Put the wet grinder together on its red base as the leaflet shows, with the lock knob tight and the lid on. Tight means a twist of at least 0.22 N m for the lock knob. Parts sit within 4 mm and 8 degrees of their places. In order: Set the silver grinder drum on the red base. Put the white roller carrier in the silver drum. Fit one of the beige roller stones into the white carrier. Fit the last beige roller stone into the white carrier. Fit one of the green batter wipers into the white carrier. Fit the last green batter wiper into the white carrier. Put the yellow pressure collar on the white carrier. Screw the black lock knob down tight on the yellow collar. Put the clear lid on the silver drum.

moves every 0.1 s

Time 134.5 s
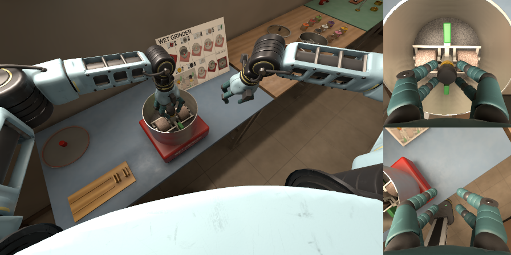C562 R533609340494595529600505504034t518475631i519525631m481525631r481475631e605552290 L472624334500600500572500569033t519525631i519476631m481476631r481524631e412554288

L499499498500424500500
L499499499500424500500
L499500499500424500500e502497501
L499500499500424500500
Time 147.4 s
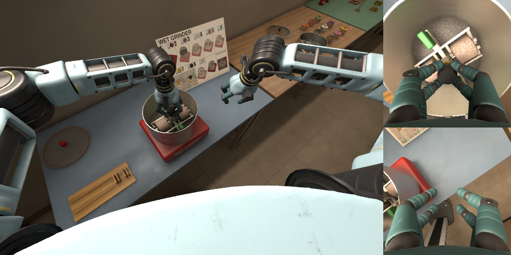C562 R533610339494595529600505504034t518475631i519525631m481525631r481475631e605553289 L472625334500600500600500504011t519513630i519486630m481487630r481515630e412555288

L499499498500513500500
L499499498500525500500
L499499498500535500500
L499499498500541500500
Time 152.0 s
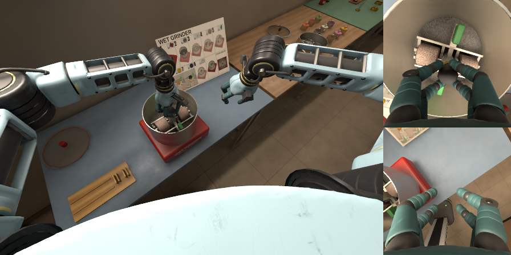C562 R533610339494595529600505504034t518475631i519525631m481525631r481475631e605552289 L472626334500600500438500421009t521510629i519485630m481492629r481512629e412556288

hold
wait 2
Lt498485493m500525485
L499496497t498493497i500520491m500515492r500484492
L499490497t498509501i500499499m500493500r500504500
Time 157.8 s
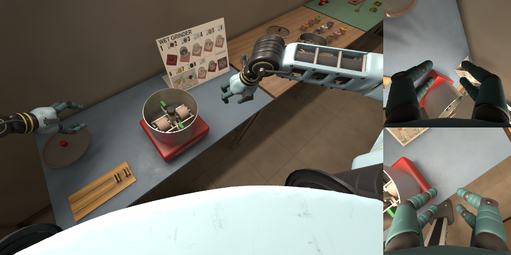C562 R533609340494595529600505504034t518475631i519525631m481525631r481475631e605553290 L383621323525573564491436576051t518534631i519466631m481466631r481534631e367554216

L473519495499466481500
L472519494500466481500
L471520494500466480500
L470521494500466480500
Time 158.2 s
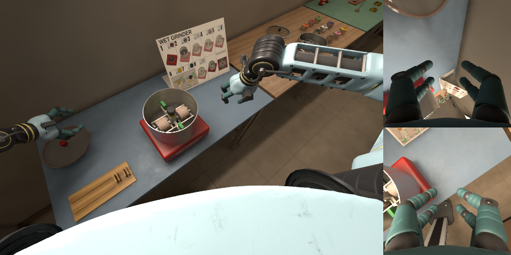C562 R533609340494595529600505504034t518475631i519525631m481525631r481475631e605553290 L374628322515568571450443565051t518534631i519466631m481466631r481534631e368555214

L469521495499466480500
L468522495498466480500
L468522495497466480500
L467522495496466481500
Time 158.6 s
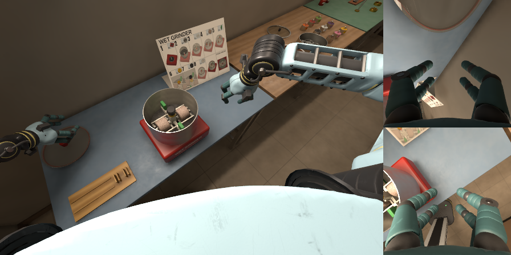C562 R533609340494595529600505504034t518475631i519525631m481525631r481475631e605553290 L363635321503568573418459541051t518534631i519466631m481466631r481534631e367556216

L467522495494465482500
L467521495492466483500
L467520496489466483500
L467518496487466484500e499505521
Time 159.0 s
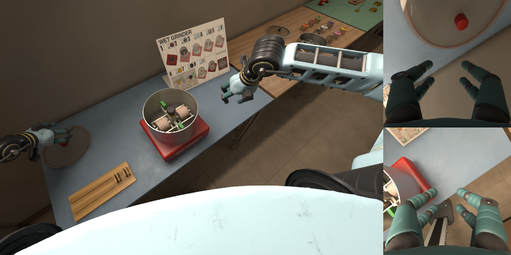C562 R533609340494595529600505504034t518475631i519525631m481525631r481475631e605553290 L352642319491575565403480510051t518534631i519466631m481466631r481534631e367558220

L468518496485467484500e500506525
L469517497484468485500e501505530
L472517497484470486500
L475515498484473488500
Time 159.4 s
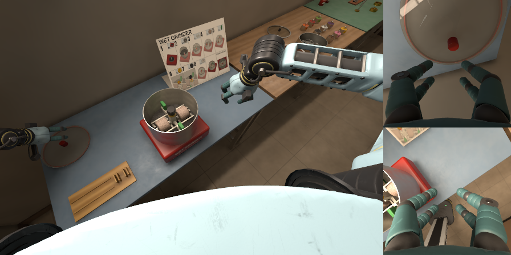C562 R533609340494595529600505504034t518475631i519525631m481525631r481475631e605553290 L342649318485587547403496477051t518534631i519466631m481466631r481534631e367560228

L481512498487479491500
L487509498491486493500
L494507499495492496500
L498505499
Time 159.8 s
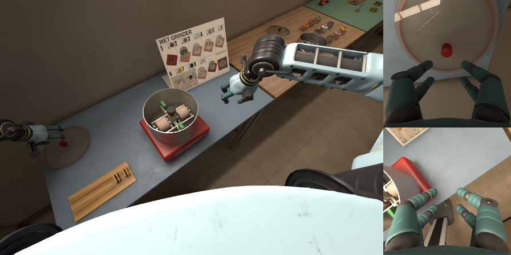C562 R533609340494595529600505504034t518475631i519525631m481525631r481475631e605553290 L337652317486592536407500463051t518534631i519466631m481466631r481534631e369562235

L500504499
hold
L501501499
hold
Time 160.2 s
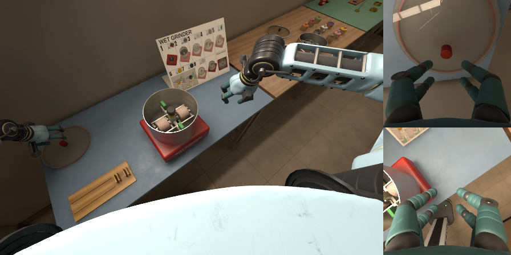C562 R533609340494595529600505504034t518475631i519525631m481525631r481475631e605553290 L337654317486593535408500462051t518534631i519466631m481466631r481534631e369563237

L501500499
hold
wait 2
L501505500500499500500t500495500i500505500m500505500r500495500
L501511501
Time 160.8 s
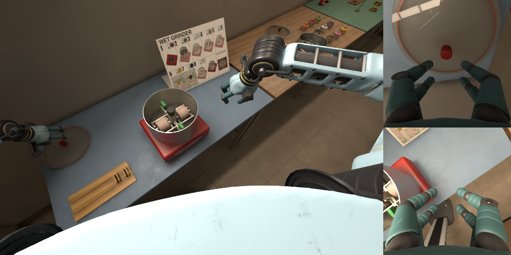C562 R533609340494595529600505504034t518475631i519525631m481525631r481475631e605553290 L337654317486593535408500462050t518533631i519467631m481467631r481533631e369563237

L502519501t500495500i500505500m500505500r500495500
L502523501t500495500i500505500m500505500r500495500
L501522500t500498500i500502500m500502500r500498500
L501518499500499501500t500492498i500512497m500512497r500488497
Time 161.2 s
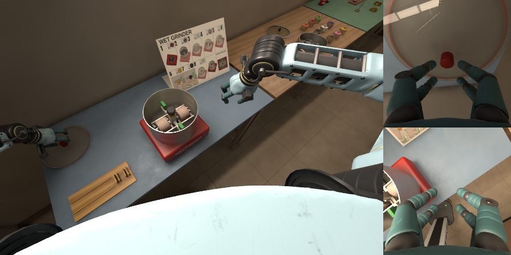C562 R533609340494595529600505504034t518475631i519525631m481525631r481475631e605553290 L337661318486593534408500461038t518527631i519472631m481472631r481527631e370566240

L501511499t500499500i500503500m500503500r500498500
Lt500493498i500510498m500510498r500490498
Lt500502501i500497501m500497501r500503501
hold
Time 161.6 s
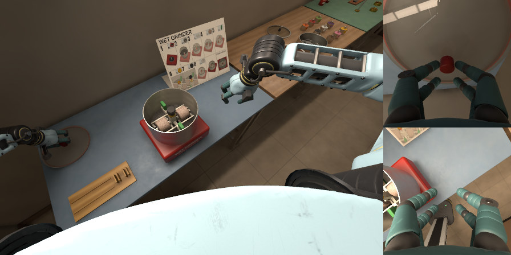C562 R533609340494595529600505504034t518475631i519525631m481525631r481475631e605553290 L337664318485593534408500460028t518523631i519478630m481479630r481521630e371568242

hold
Lt500495501i500504501m500504501r500496501
Lt500495500i500504500m500504500r500496500
Lt500494500i500505500m500505500r500495500
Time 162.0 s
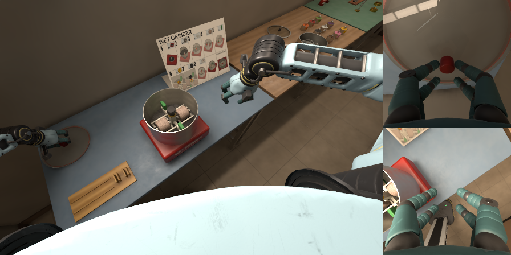C562 R533609340494595529600505504034t518475631i519525631m481525631r481475631e605553290 L337664318485593534408499460025t518520632i519479631m481479631r481521631e371568242

Lt500493499i500505500m500505500r500495500
Lt500496500i500505500m500505500r500495500
Lt500500499i500500499m500505500r500495500
Li500500499m500505500r500495500
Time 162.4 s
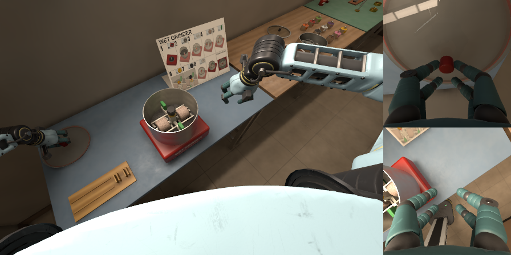C562 R533609340494595529600505504034t518475631i519525631m481525631r481475631e605553290 L337664318485593534408500460023t518519631i519479631m481484631r481516631e371568242

Lt500500499m500505500r500495500
Lm500505500r500495500
Lt500500501m500505500r500495500
Lm500505500r500495500
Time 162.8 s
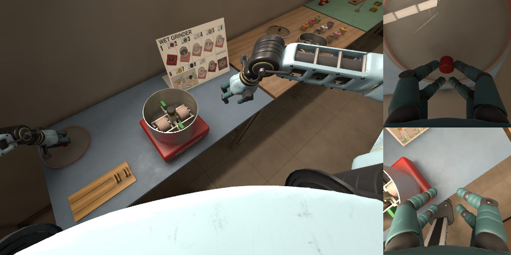C562 R533609340494595529600505504034t518475631i519525631m481525631r481475631e605553290 L337664318485593534408500460024t518519631i519479631m481490631r481510631e371568242

Li500500501m500505500r500495500
Lt500500499m500505500r500495500
Lt500492498i500509498m500508497r500492497
Lt500480492i500526489m500523486r500477486
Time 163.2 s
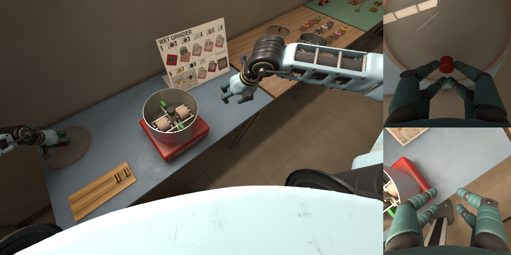C562 R533609340494595529600505504034t518475631i519525631m481525631r481475631e605553290 L337664318485593534408499460021t518518631i519480631m481494631r481506631e371568242

Lt500472485i500539476m500535472r500465472
L502497499t500471483i500542472m500537468r500463468
L504493499500501500500t500472484i500542472m500537469r500463469
L511485500500502500500
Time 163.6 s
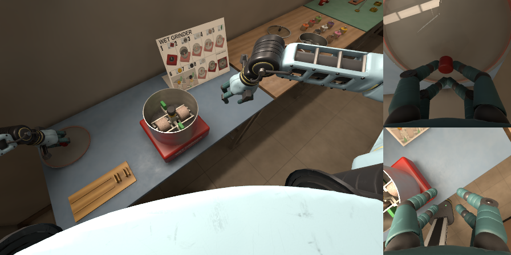C562 R533609340494595529600505504034t518475631i519525631m481525631r481475631e605553290 L338663318485593534408500461018t518515630i519481631m481495630r481505630e371568241

L522475502500504500500t500473485
L534465504500506500500
L547455506500509500500
L555450507500510500500
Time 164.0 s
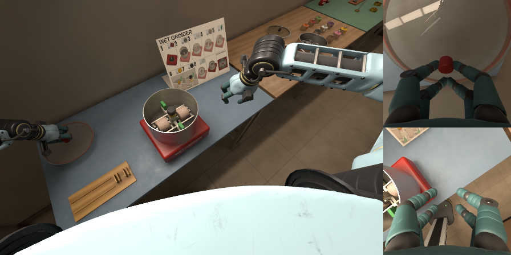C562 R533609340494595529600505504034t518475631i519525631m481525631r481475631e605553290 L349652319487593535406499467018t518515630i519481631m481495630r481505630e369562236

L560447507501511500500
L562446508501512500500
L562446508500512499500
L562446508500512499500
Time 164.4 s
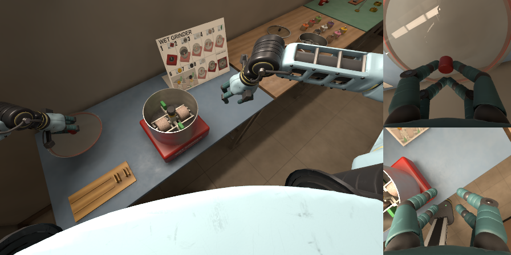C562 R533609340494595529600505504034t518475631i519525631m481525631r481475631e605553290 L368636322492593537402499479018t518515630i519481631m481495630r481505630e367558230

L562446508500512499500
L562446508500512500500e499488509
L563447508500512500500e502489515
L563448508500512500500
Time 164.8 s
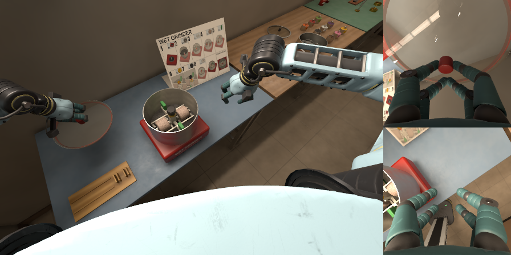C562 R533609340494595529600505504034t518475631i519525631m481525631r481475631e605553290 L388619325496592538400499492018t518515630i519481631m481495630r481505630e367554232

L564450508499512500500
L566456508499512499500
L569465508500512499500
L573477509500512499500
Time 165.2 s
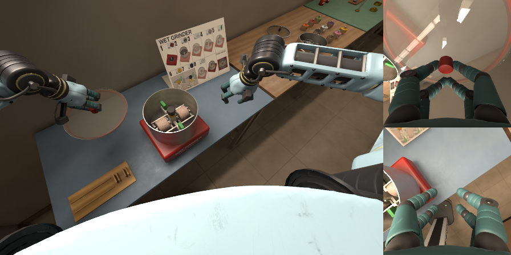C562 R533609340494595529600505504034t518475631i519525631m481525631r481475631e605553290 L409606328501593538400499505018t518515630i519481631m481495630r481505630e369552240

L576487509500512500500e517494548
L578494510500512500500e522493552
L579497510500512500500e527495554
L579499510500512499500e531497553
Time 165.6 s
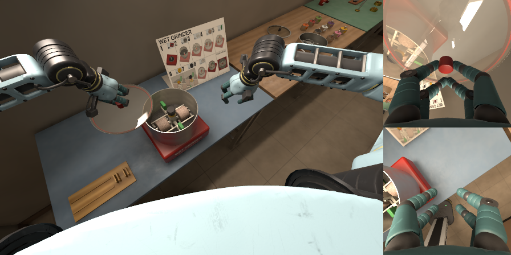C562 R533610340494595529600505504034t518475631i519525631m481525631r481475631e605553290 L433604332506593537402499518018t518515630i519481631m481495630r481505630e375550256

L579501509500512499500e535498551
L579503509500511499500e540500550
L578505509500511499500e544500547
L571506508500510499500
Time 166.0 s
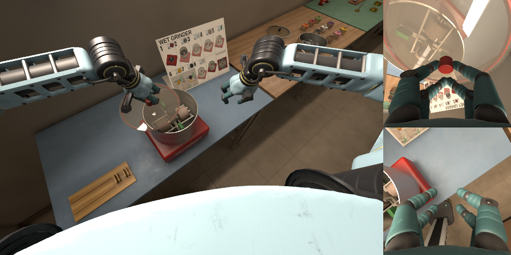C562 R533610340494595529600505504034t518475631i519525631m481525631r481475631e605553290 L459606336511593536405500530018t518515630i519481631m481495630r481505630e387550272

L561508507501509499500
L545508505501507500500
L528507502
L513506500
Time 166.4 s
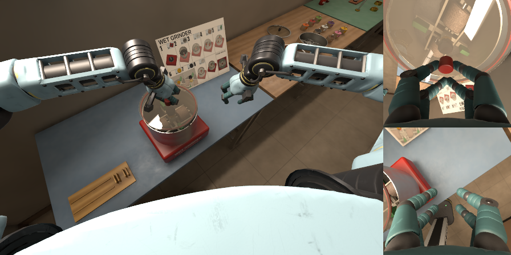C562 R533610339494595529600505504034t518475631i519525631m481525631r481475631e604553289 L472608338513593535407499536018t518515630i519481631m481495630r481505630e398551281

L504505499500501499500
L500504499
L499503499
L499502499
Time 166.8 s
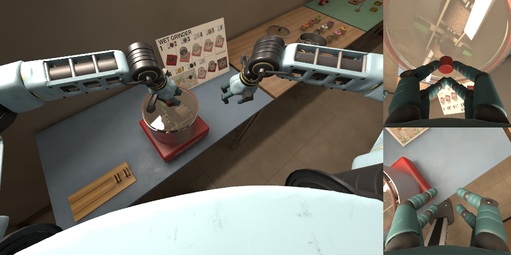C562 R533610340494595529600505504034t518475631i519525631m481525631r481475631e605553290 L474610338514593535407500537018t518515630i519481631m481495630r481505630e399552282

hold
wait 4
L499499498
L498499498
hold
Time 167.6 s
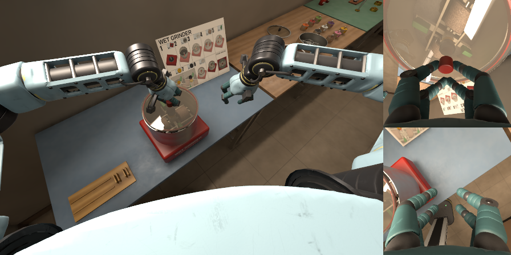C562 R533610340494595529600505504034t518475631i519525631m481525631r481475631e605553290 L474610338514593535407500537018t518515630i519481631m481495630r481505630e399552282

hold
L499499498
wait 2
L499500498t500473486i500543471
L498501499499500499500
L497502499499500498500
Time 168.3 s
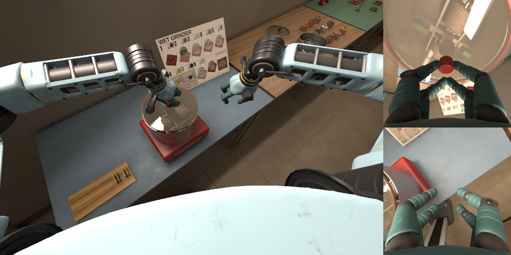C562 R533610340494595529600505504034t518475631i519525631m481525631r481475631e605553290 L473611338514593535407500537018t518515630i519481631m481495630r481505630e399552282

L497504499
L498505499
L499506498
L500506498
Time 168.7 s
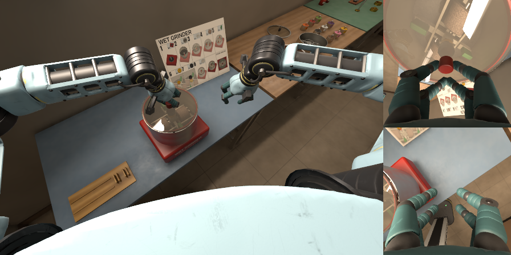C562 R533610340494595529600505504034t518475631i519525631m481525631r481475631e605553290 L473613338516593534407502537018t518515630i519481631m481495630r481505630e398553281

L500506498
L500506498
hold
hold
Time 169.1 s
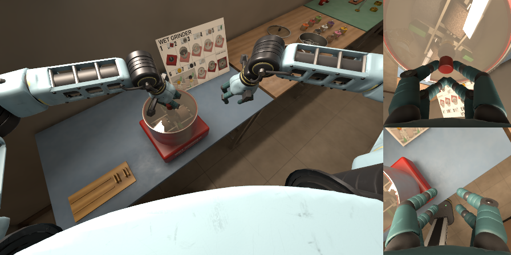C562 R533610340494595529600505504034t518475631i519525631m481525631r481475631e605553290 L473615338516593534407502537018t518515630i519481631m481495630r481505630e398554282

L499500499
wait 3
Lt500481492i500533483m500528481r500472481
L499498499t500494498i500510497m500509496r500491496
L497493499t500501500i500499500m500499500r500501500
L493485499t500503500i500497500m500497500r500503500
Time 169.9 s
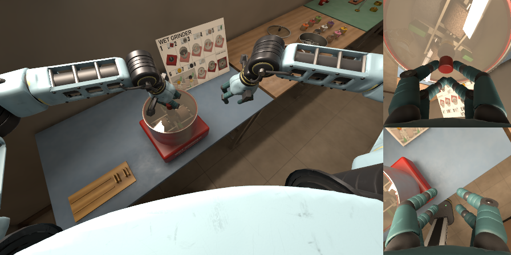C562 R533610340494595529600505504034t518475631i519525631m481525631r481475631e605553290 L473614338515593534407502537021t518516630i519479631m481494631r481506631e398554282

L484473501t500505500i500495500m500494500r500506500
L472464502500500501500t500518500i500484499m500477500r500523500
L457464505t500513500i500485498
L444470507t500508500i500491499m500482500r500518500e470487475
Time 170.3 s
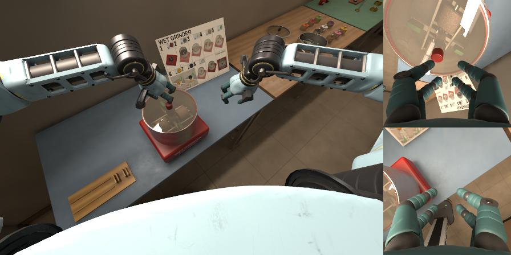C562 R533610340494595529600505504034t518475631i519525631m481525631r481475631e604553290 L465605339515593534407501537047t518530631i519466631m481478631r481522631e393551278

L433480509t500501500i500501500m500491500r500509500
L426489510i500506500
L426496509r500502500
L431499508i500503500
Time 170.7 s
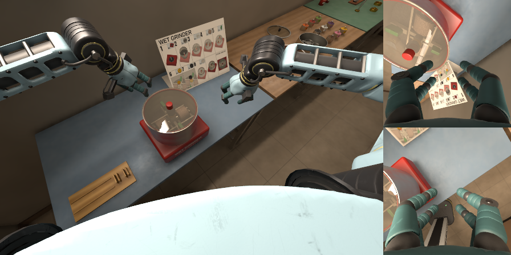C562 R533610340494595529600505504034t518475631i519525631m481525631r481475631e605553290 L444600343515593534407502538047t518531631i519467631m481470631r481530631e383549268

L446499506500500500500
L463499504
L480500502
hold
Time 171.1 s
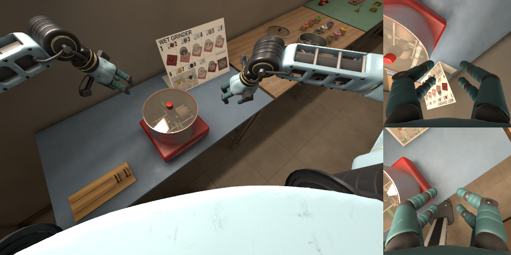C562 R533610340494595529600505504034t518475631i519525631m481525631r481475631e605553290 L430600344516593534407502538046t518531631i519469631m481469631r481531631e378550262

hold
hold
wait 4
L501499499
hold
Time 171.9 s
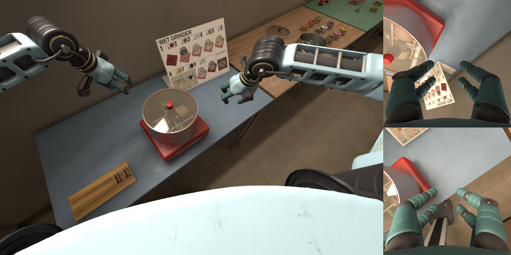C562 R533610340494595529600505504034t518475631i519525631m481525631r481475631e605553290 L428600345515593534407502538046t518531631i519469631m481469631r481531631e378550262

hold
hold
hold
hold
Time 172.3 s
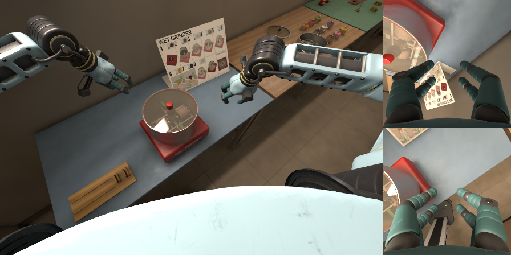C562 R533610340494595529600505504034t518475631i519525631m481525631r481475631e605553290 L429600345515593534407502538046t518531631i519469631m481469631r481531631e378550262

hold
hold
hold
hold
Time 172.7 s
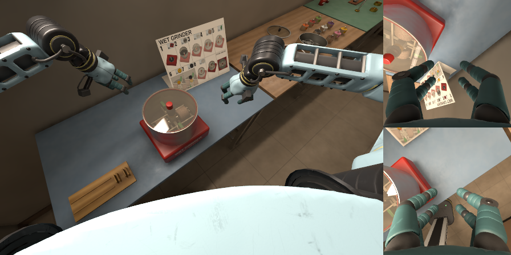C562 R533610340494595529600505504034t518475631i519525631m481525631r481475631e605553290 L429600345515593534407502538046t518531631i519469631m481469631r481531631e378550262

done
